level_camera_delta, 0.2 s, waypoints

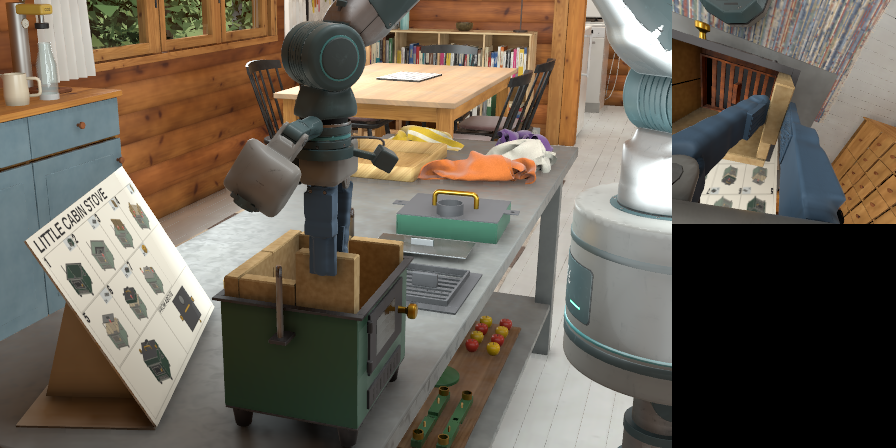R -14 340 963, 0 100 0, -34 0 -94, 19. Base. Camera 590, 0 29 96, 100 0 0

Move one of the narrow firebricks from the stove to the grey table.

R501433500500500500481 B500500500
